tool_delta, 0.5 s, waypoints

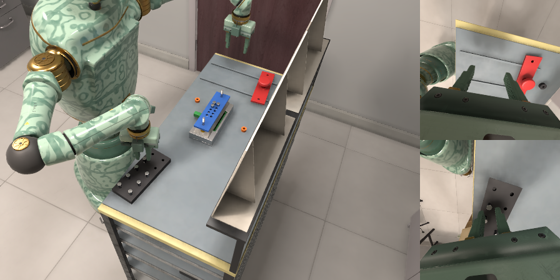R -172 914 677, 0 100 0, 100 0 -6, 24. L 146 855 1187, -1 100 -1, 91 1 -42, 65. Base. Camera 984, 3 77 63, 100 -4 0

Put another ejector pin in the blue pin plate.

R501501520 B500500500
